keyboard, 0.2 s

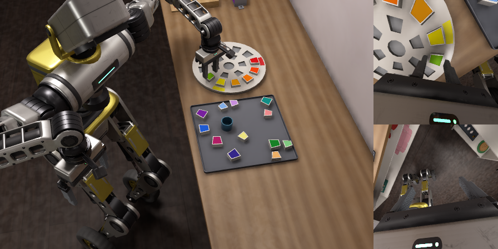R -262 880 531, 0 100 0, -52 0 -85, 110. L 61 1124 1157, 0 100 0, -76 0 -65, 41. Base. Camera 1172, -2 78 63, 100 3 0

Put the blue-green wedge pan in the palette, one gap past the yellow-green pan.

L> d18 r11 s11 q10
